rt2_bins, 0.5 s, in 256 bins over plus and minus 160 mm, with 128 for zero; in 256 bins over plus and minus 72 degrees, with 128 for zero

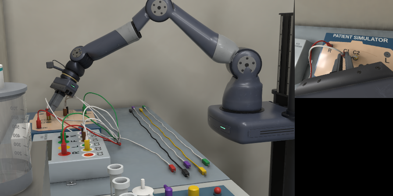R 755 -110 946, 56 26 -79, 42 -91 0, 11. Base. Camera 718 1205 1237, -23 -95 -20, -97 24 -2

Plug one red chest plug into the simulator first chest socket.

0 127 128 108 128 128 128 255 128 128 128
